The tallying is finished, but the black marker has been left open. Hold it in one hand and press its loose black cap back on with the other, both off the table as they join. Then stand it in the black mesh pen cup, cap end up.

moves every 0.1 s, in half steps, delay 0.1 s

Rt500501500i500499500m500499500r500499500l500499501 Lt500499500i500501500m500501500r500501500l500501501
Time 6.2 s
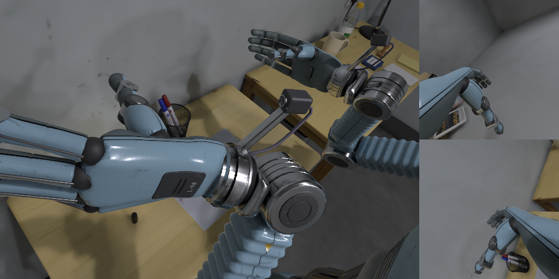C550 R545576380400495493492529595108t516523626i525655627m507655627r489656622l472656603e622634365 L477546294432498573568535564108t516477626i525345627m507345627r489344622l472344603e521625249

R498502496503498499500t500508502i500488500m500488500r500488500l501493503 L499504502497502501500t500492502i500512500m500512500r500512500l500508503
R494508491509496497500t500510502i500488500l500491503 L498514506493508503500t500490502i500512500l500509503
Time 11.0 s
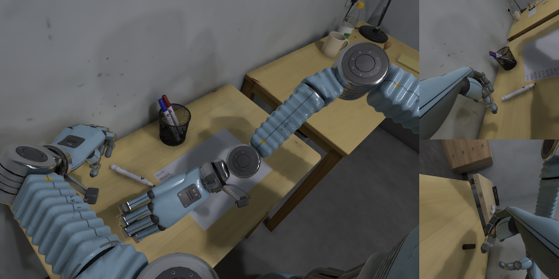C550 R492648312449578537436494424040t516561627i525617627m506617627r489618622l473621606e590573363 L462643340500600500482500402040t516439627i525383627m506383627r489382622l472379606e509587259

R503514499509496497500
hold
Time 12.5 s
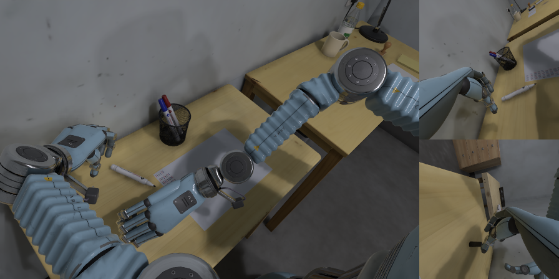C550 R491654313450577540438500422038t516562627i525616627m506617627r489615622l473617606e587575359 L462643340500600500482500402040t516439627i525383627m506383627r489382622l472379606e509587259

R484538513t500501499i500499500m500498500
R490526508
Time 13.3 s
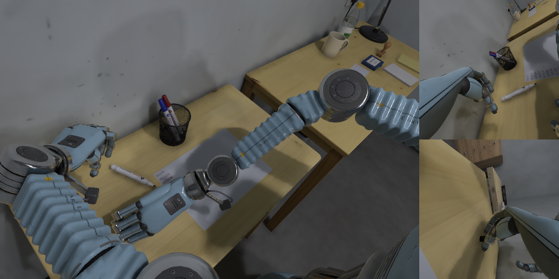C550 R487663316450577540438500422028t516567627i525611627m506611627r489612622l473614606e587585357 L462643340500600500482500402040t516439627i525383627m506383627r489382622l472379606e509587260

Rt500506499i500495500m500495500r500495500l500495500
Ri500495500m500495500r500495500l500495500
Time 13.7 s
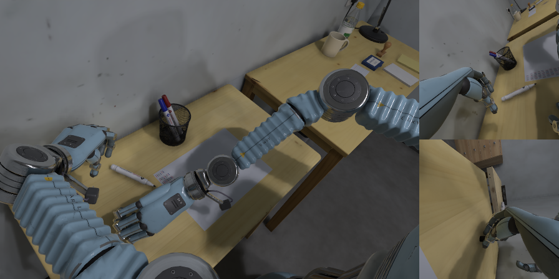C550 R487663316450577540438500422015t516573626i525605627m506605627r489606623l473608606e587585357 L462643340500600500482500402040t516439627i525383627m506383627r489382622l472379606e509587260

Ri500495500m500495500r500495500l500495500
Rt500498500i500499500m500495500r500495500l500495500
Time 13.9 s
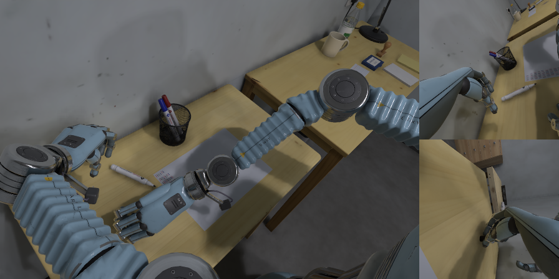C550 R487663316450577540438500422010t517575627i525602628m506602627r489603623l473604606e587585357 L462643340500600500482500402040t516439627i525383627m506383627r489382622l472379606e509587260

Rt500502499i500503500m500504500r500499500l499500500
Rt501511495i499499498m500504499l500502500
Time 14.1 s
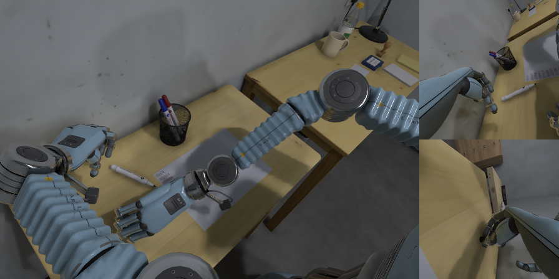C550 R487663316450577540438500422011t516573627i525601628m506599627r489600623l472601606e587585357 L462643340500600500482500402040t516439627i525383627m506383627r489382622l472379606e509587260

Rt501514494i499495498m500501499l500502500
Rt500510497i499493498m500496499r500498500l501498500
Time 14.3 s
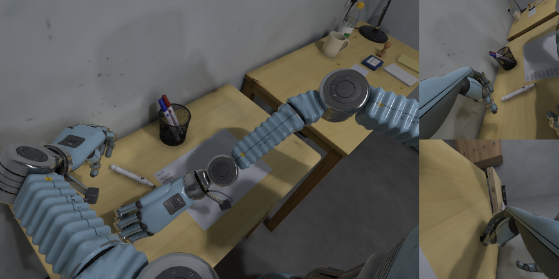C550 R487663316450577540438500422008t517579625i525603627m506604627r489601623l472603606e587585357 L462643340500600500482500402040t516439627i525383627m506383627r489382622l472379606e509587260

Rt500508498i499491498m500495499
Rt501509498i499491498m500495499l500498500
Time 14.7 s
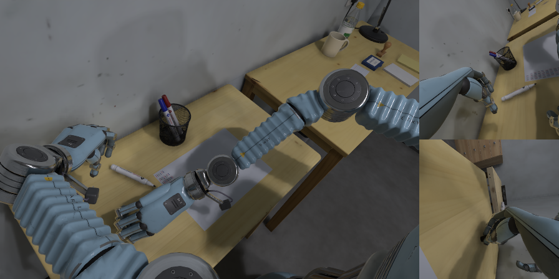C550 R487663316450577540438500422006t516580625i525602627m506603627r489598623l473601606e587585357 L462643340500600500482500402040t516439627i525383627m506383627r489382622l472379606e509587260

R502496501t502511496i499491498
R502478501497500501500t502512496i498490498m500494499r500499500l500499500
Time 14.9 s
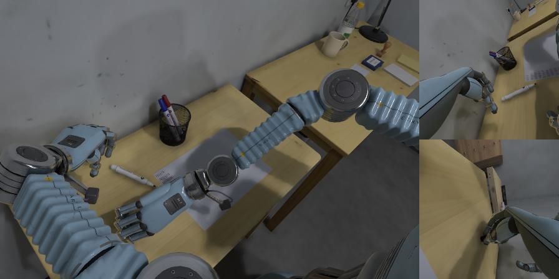C550 R487662316450577540438500422006t516580625i525602627m507603627r489598623l472601606e587585357 L462643340500600500482500402040t516439627i525383627m506383627r489382622l472379606e509587260

R504456505493500503500t502512495 L503500502
R510432514488498504500t502513495i498489497m499493498r500498500l500498500 L510504514
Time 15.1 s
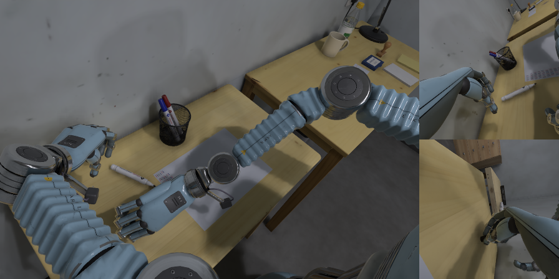C550 R487659316450577539438498422005t516580626i525602627m507603627r489598623l472601606e587584358 L462643340500600500482500402040t516439627i525383627m506383627r489382622l472379606e509587260

R518416527483498503500t502514494i499488496 L517514528
R525408539481498504500t502515494i499487496m500492497 L524526543
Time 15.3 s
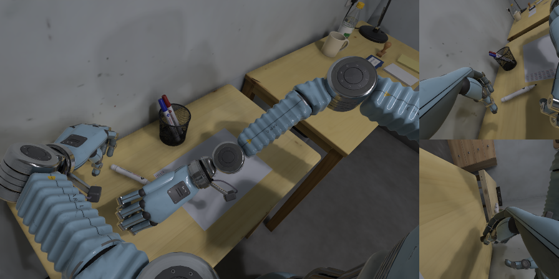C550 R488651317448578535438494422005t516581625i525602627m506603627r489597622l472600606e589581362 L464644342500600500482500402040t516439627i525383627m506383627r489382622l472379606e509587260

R530408545479500505500t503516493i498487496 L528536548
R534412550479500505500 L521538536502502501500
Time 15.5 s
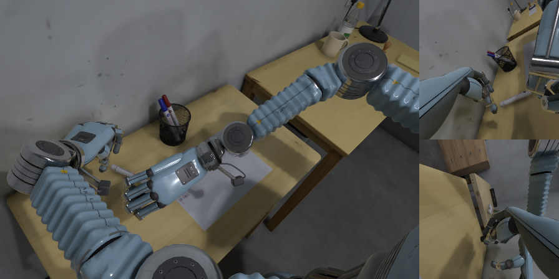C550 R491641322447580528439487422005t515581625i526601627m506603627r489596622l472599606e595576369 L466647347500600500482500402040t516439627i525383627m506383627r489382622l472379606e510588262

R536414554481498504500 L512532518
R536414554481498504500 L504518505
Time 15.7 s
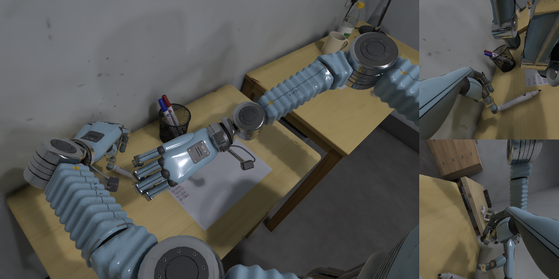C550 R495632327445581522439480424005t516581625i525602627m507603627r489596622l472599606e602573375 L468652351500600500481500402040t516439627i525383627m506383627r489382622l472379606e510591266

R534412553481498504500 L502504501
R536414554481500504500
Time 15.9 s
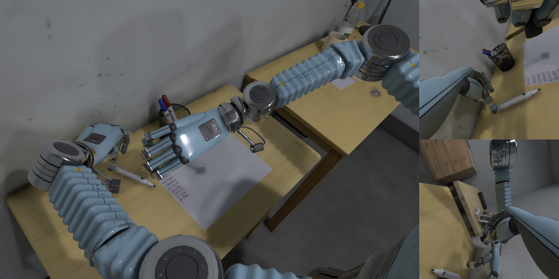C550 R499622333444581516440473425005t516581625i525602627m507603627r489596622l472599606e609571381 L469653351500600500481500402040t516439627i525383627m506383627r489382622l472379606e511592266

R536414554481500504500
R535418551482498505500
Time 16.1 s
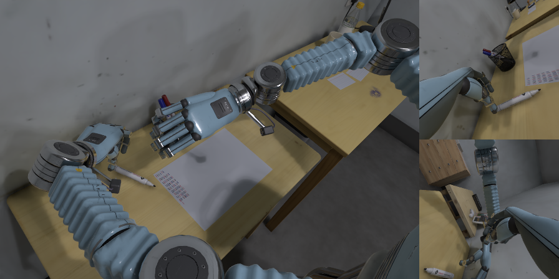C550 R502613338443581510440467427005t516581625i525602627m507603627r489596622l472599606e616568385 L469653351500600500481500402040t516439627i525383627m506383627r489382622l472379606e511592266

R531424548482498505500e553492522
R524442536486500503500e540496515
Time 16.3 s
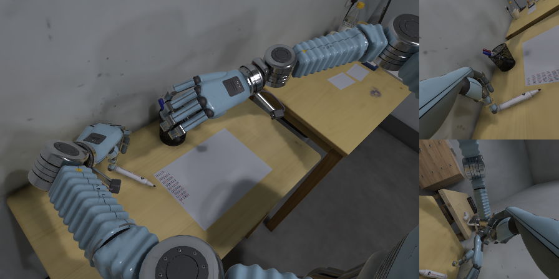C550 R506604343441581505441461429005t516581625i525602627m507603627r489596622l472599606e622566388 L469653351500600500481500402040t516439627i525383627m506383627r489382622l472379606e511592266

R516460526492500502500
R508480513 L499498497
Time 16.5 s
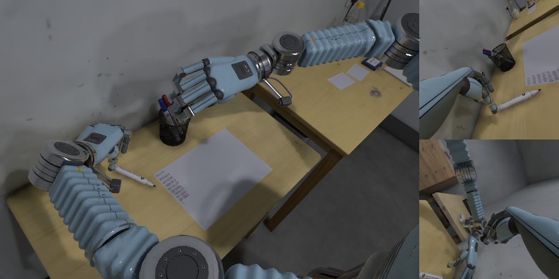C550 R508598347440580501442457431005t516581625i525602627m507603627r489596622l472599606e627565389 L469653352500600500481500402040t516439627i525383627m506383627r489382622l472379606e511593266

R502494504497500501500
hold
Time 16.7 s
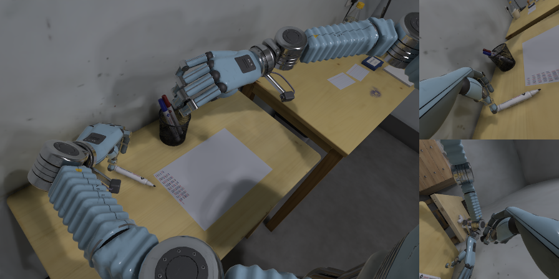C550 R509596348440580500442457431005t516581625i525602627m507603627r489596622l472599606e628565390 L469653351500600500481500402040t516439627i525383627m506383627r489382622l472379606e511592266

hold
hold
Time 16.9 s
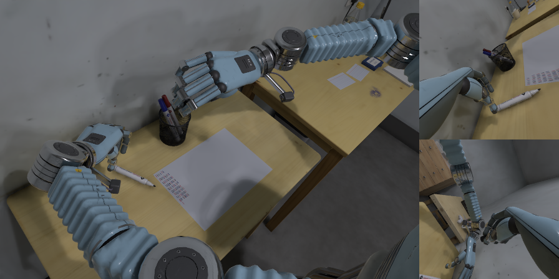C550 R509596348440580499442456431005t516581625i525602627m507603627r489596622l472599606e628565390 L469653351500600500481500402040t516439627i525383627m506383627r489382622l472379606e511592266

Rt504515494m499491497
hold
hold
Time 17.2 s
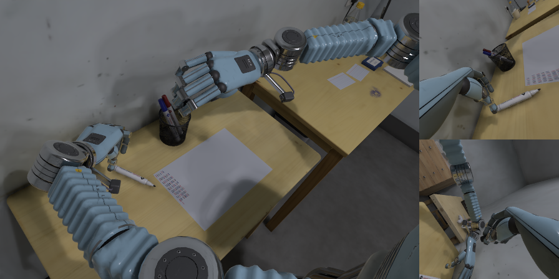C550 R509596348440580499442456431005t516581626i525602627m507603627r489596622l472599606e628565390 L469653351500600500481500402040t516439627i525383627m506383627r489382622l472379606e511592266

L502514501t500499500i500501500m500501500r500504500l500504500
L500530500t500493500i500505500m500503500
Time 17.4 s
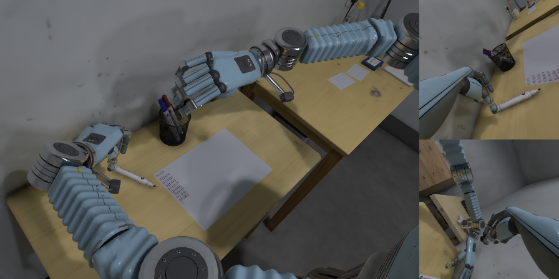C550 R509596348440580499442456431005t517581626i525602627m506602627r489596622l472599606e628565390 L469653351500600500481500402040t516439627i525383627m506383627r489382622l472379606e511592266

L500542500t500498500i500502500m500501500
L500546500500498500500t500491499i499506499m500503499
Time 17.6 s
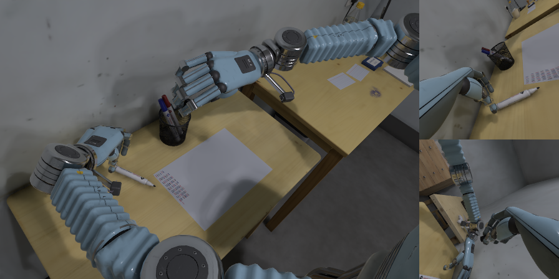C550 R509596348440580499442456431005t517581626i525602627m506602627r489596622l472599606e628565390 L469656351500600500481500402037t516437627i525384627m506384627r489385622l472382606e511594267

L500538500t500500499i500501500m500502500
L500526500
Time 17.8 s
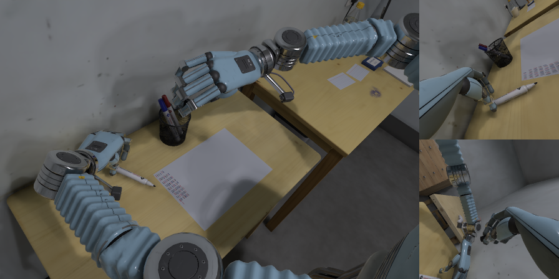C550 R509596348440580499442456431005t517581626i525602627m506602627r489596622l472599606e628565390 L468661351500600500481500402032t516434627i525387627m506385627r489385622l472383606e512597269

L500512500
hold
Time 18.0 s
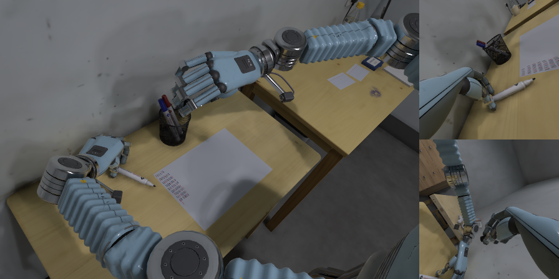C550 R509596348440580499442456431005t517581626i525602627m506602627r489596622l472599606e628565390 L468665351500600500482500402030t516434627i525388627m506386627r489385622l472383606e513599271

hold
Lt500496502i500505500m500505500r500505500l500505500
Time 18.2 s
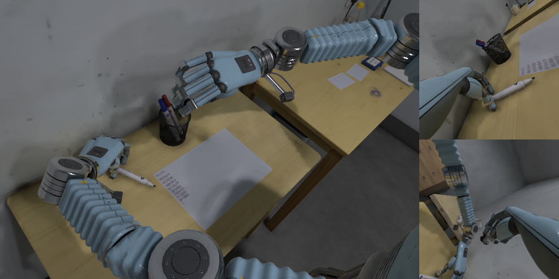C550 R509596348440580499442456431005t517581626i525602627m506602627r489596622l472599606e628565390 L468665351500600500482500402031t516434627i525388627m506386627r489385622l472383606e513600271

Lt500495500
Lt500495500m500505500r500505500l500505500
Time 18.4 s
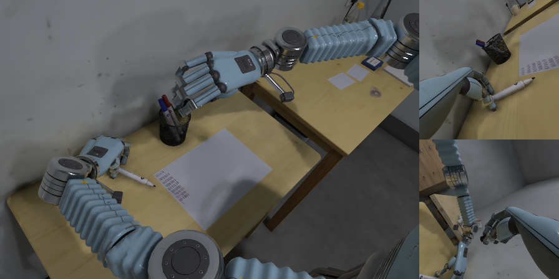C550 R509596348440580499442456431005t517581626i525602627m506602627r489596622l472599606e628565390 L468665351500600500482500402026t516432628i525390627m506389627r489388622l472386606e513600271

Lt500495498i500505500m500505500r500505500l500505500
Lt500496499m500505500r500505500l500505500
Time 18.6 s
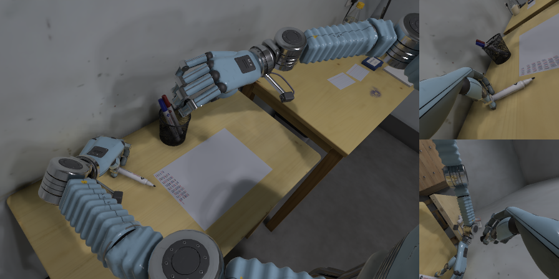C550 R509596348440580499442456431005t517581626i525602627m506602627r489596622l472599606e628565390 L469665351500600500482500402021t516429627i525392627m506392627r489391622l472389606e513600271

Li500505500m500505500r500505500l500505500
Lt500501502i500505501m501500500r500505500l500505500
